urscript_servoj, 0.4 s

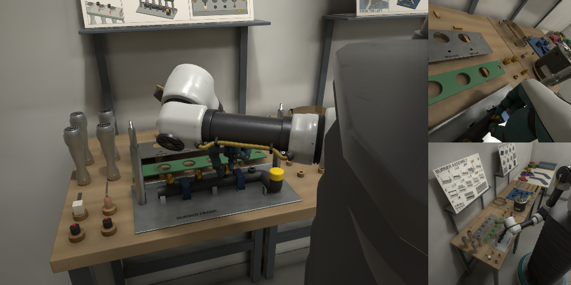R joints 1 4 89 -30 -106 113, 317 -362 55, 0 -1 -100, -46 -89 0, 5, tips 15 32 124, 16 59 124, 7 45 63, -10 42 56, -22 41 51. Torso joints 462. Base. Camera 162 186 393, 28 -85 -44, -95 -30 -2
servoj([0.0212, 0.0733, 1.5517, -0.5248, -1.8494, 1.9656])
rq_move(242)
set_thumb([0.015, 0.032, 0.124])
set_index([0.016, 0.059, 0.124])
set_middle([0.007, 0.045, 0.063])
set_ring([-0.010, 0.042, 0.056])
set_little([-0.022, 0.041, 0.051])
set_torso([0.462])
set_base([0.000, 0.000, 0.0000])

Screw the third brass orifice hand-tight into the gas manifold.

servoj([0.0226, 0.0777, 1.5543, -0.5133, -1.8530, 1.9655])
rq_move(232)
set_thumb([0.016, 0.030, 0.124])
set_index([0.016, 0.063, 0.124])
set_middle([0.007, 0.044, 0.063])
set_little([-0.022, 0.041, 0.052])
set_base([0.000, 0.000, 0.0002])
